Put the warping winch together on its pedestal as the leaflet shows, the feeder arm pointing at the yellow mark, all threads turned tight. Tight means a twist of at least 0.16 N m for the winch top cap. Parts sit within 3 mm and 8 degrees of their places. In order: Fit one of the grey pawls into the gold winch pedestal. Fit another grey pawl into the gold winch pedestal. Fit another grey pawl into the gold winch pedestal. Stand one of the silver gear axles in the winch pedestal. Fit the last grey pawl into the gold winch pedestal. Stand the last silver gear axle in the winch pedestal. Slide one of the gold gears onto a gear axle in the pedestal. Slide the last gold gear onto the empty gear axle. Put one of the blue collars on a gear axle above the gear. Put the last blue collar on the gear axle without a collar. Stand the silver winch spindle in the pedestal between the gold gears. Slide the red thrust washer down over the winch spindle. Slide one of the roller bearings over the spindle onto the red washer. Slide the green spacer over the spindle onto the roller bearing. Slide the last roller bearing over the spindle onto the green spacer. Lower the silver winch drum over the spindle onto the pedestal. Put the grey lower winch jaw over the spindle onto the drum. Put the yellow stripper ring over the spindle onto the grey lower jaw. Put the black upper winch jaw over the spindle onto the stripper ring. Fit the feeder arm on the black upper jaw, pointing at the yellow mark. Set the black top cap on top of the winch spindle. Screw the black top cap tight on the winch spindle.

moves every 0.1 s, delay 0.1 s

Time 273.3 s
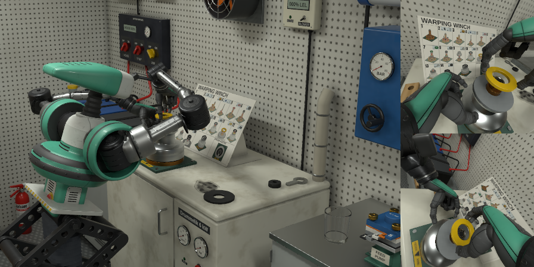C517 R464646796500600503527497596067t515505624i524587626m506587625r490541559l478540553e497619698 L454665810540570440418498443045t515494624i515413625m507457574r490460566l479461560e330640826

R500505498
R500505499
R500505500
R500505500
R500505500
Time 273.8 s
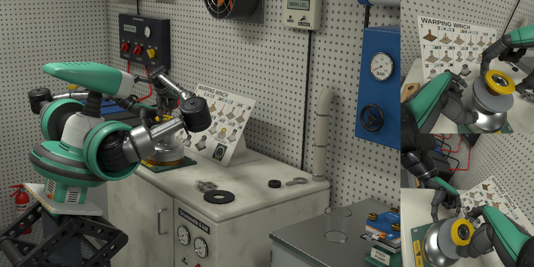C517 R464649796498600503527497596067t515505624i524587626m506587625r490541559l478540553e498621697 L454665810540570440418498443045t515494624i515413625m507457574r490460566l479461560e330640826

R500505500
R500505499
R500505499
R500505500
R500505500
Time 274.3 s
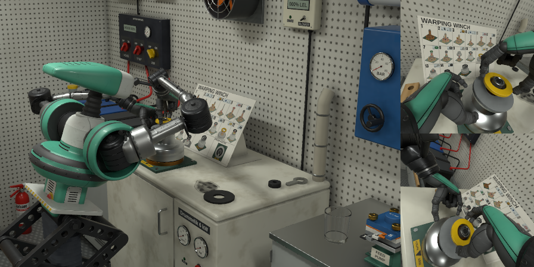C517 R465651795498600503527497596067t515505624i524587626m506587625r490541559l478540553e499622697 L454665810540570440418498443045t515494624i515413625m507457574r490460566l479461560e330640826

R499505500
R499504500
R499504500
R500505500
hold
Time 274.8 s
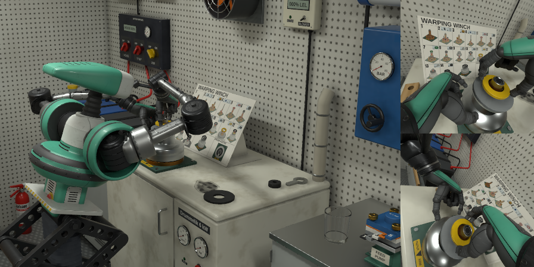C517 R464654796498600503527497596067t515505624i524587626m506587625r490541559l478540553e499623697 L454665810540570440418498443045t515494624i515413625m507457574r490460566l479461560e330640826

R500502500
hold
hold
hold
R500504499
